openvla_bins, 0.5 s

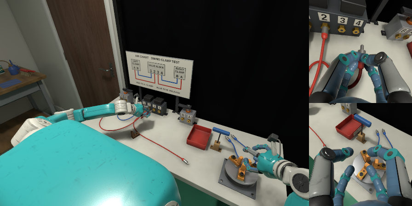R 357 190 583, -8 -1 100, 78 62 7, 37, tips 0 -25 123, 25 0 123, 0 25 123, -25 0 123. L -43 56 1023, 66 14 74, 61 -68 -41, 4, tips 0 4 120, 4 0 123, 0 -14 121, -16 0 121. Base. Camera 719, -4 -83 -55

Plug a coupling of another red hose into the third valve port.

128 128 128 128 128 128 75 128 128 128 128 128 128 128 128 128 128 128 128 135 135 181 125 115 119 0 128 122 118 123 128 111 128 134 114 134 128 114 128 128 128
